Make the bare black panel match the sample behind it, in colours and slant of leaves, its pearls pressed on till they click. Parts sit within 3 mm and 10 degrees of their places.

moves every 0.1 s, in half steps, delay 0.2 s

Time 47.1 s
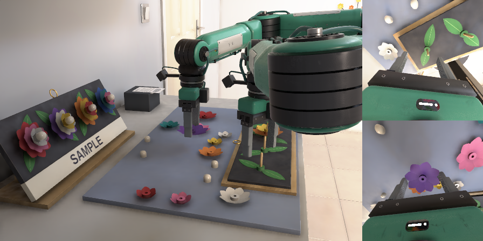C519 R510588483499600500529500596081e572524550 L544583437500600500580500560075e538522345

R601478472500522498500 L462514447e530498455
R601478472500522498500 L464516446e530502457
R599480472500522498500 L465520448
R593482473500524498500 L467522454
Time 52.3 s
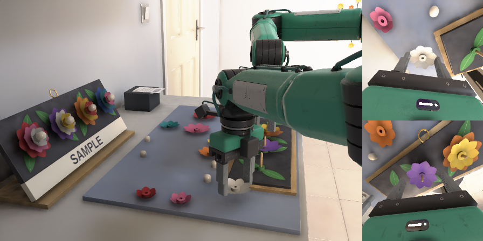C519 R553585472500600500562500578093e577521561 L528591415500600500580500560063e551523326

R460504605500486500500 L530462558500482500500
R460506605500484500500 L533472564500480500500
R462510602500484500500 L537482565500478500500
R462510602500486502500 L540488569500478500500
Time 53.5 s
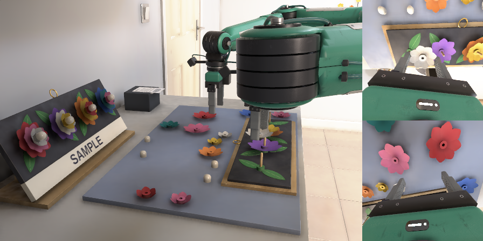C519 R527589539500600500533500594093e603521590 L550579457500600500545500589063e530521366

R477524564502486500500 L526510543502482502500
R484528543502488502500 L518516530502484502500
R493524519 L510516515500490500500e497506523
R499516504500498500500 L505512503500494500500
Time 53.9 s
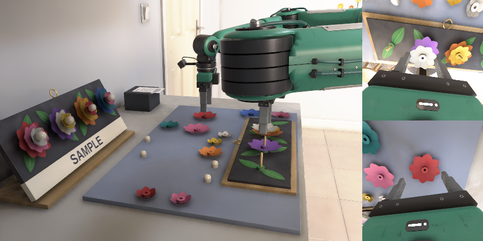C519 R522594553500600500523500597093e605523592 L555581467500600500533500594063e528523378

R501508496500498500500
hold
hold
hold
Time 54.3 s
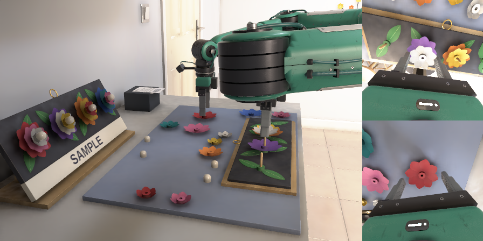C519 R522597554500600500521500598093e605525591 L555583467500600500530500595063e528523379

hold
hold
L501500496
R501496496
L501498496
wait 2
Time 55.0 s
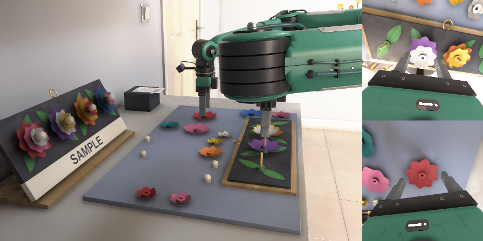C519 R522597554500600500521500598093e605525591 L555583467500600500530500595063e528523379

hold
R500502500 L500504500
R500506500 L500508500
R500508498 L502510498
R502508498 L502510498
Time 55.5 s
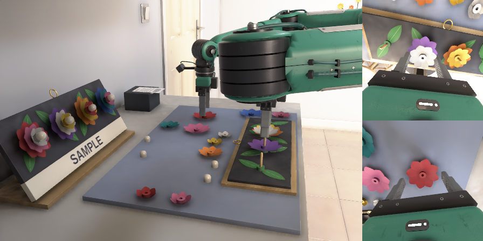C519 R521597554500600500521500598093e604525591 L555584467500600500530500595063e528524379

R502508500 L502508498
R502508500 L502510498
R502510500 L502510498
R502510498500498500486 L502510498
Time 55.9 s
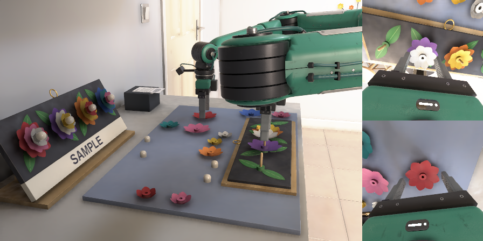C519 R521599554500600500521500598093e604526591 L555586467500600500530500595063e528525378

L502510498
L502510498
L502510498
L502510498
